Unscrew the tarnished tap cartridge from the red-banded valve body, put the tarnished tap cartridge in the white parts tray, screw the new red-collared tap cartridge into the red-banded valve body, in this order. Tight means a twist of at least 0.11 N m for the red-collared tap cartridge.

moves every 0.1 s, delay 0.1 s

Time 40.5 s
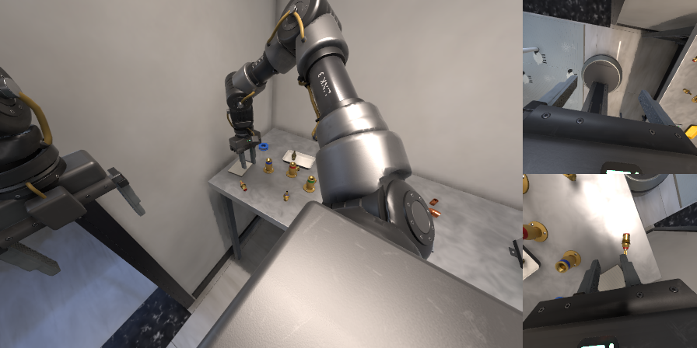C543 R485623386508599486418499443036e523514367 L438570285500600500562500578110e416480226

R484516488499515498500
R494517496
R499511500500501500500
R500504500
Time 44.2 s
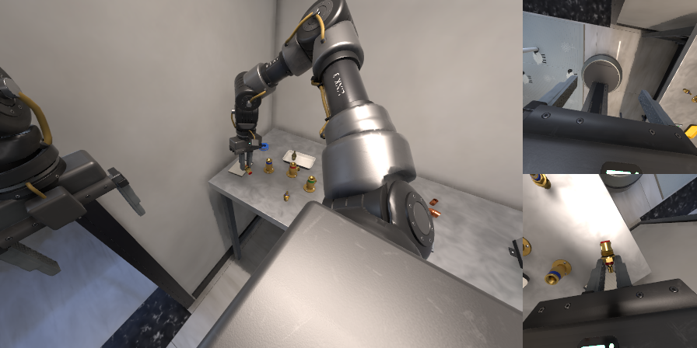C543 R488622385486598484424479439018e547517369 L438570285500600500562500578110e416480226

R526493510504482526500
R526492509505482525500
R526493508507483524500
R524494508507485522500e554530483
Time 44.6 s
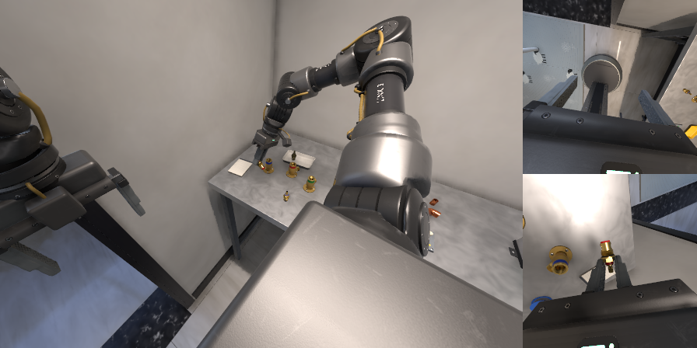C543 R499619389457589483453462420018e577529364 L438570285500600500562500578110e416480225

R523495507507486521500e539517483
R522494507509487520500e526502484
R524493507510488520500e523498484
R528492508511488522500e520500486
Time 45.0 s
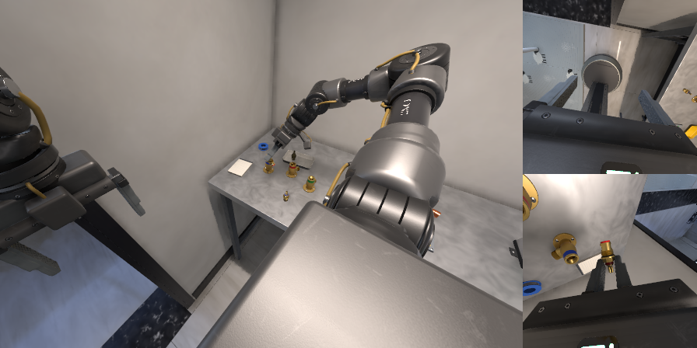C543 R508617392436575482482462409018e590532357 L438570285500600500562500578110e416480225

R531493509512488525500
R534494509514489526500
R534495509515490526500
R532496509515492524500
